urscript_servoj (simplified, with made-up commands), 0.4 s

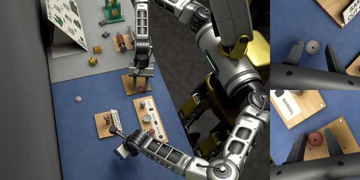R joints 103 59 -122 132 -101 50 4, 337 -148 28, 12 33 -94, 94 -34 0, 39. L joints 97 43 -111 99 -84 49 -7, 499 123 48, 21 -36 -91, -87 -50 0, 45. Torso joints 404. Base. Camera 587 595 1119, -17 -55 -82, -96 29 0
right: servoj([1.8008, 1.0269, -2.1369, 2.3110, -1.7615, 0.8658, 0.0702])
right: rq_move(164)
left: servoj([1.6964, 0.7549, -1.9381, 1.7321, -1.4719, 0.8486, -0.1196])
left: rq_move(151)
set_torso([0.404])
set_base([0.000, 0.000, 0.0000])

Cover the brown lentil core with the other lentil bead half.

right: rq_move(171)
